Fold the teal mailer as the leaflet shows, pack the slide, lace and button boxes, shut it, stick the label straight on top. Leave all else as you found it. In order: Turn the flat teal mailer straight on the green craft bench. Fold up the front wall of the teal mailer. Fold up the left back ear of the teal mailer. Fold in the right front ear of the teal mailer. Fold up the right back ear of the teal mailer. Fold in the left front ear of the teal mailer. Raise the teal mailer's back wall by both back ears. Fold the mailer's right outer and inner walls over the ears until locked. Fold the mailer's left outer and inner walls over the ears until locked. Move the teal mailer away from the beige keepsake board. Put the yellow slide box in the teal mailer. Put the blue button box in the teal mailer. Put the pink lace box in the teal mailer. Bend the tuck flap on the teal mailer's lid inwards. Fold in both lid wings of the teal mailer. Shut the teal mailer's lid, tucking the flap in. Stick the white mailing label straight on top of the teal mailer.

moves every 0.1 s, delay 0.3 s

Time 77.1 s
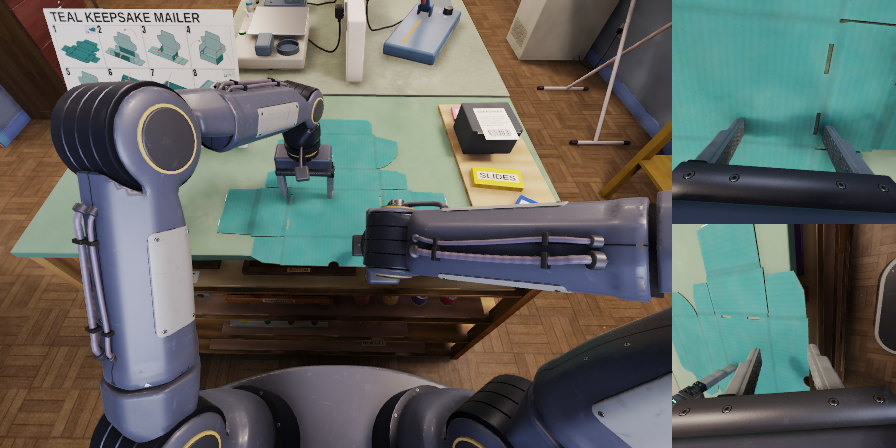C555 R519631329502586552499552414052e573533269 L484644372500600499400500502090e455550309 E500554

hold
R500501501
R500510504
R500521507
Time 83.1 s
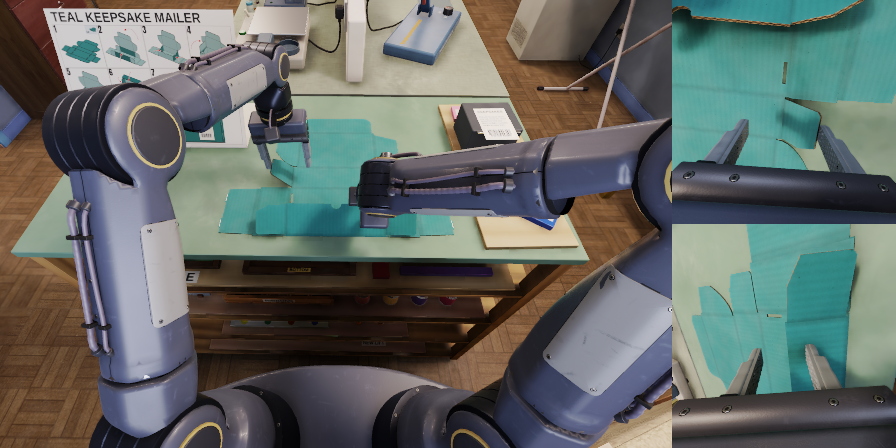C555 R518633360501582557499557418049e565537287 L474633385507600500400507500080e449553313 E500554

L493515500500500483500
L501511499500500484500
L508504499500500490500
L512497499
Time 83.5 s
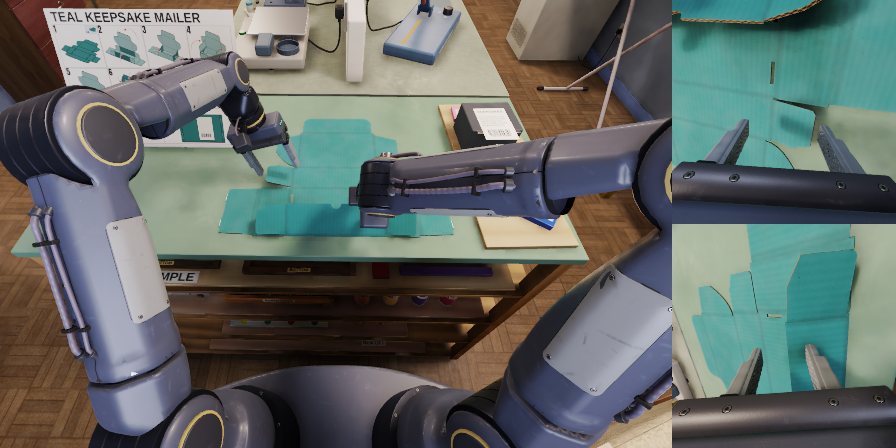C555 R518633360501582557499557418049e565537287 L467637385531595499405531500079e437554312 E500554

L514486499
L514478499
L518477499
L521481499
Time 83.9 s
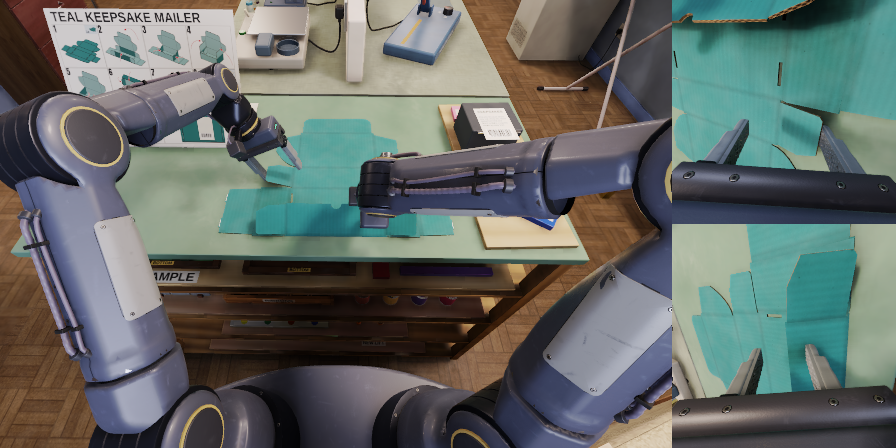C555 R518633360501582557499557418049e566537287 L471638385542591500409542500080e432557313 E500554

L525486499
L526492499
L527499499
L528506499
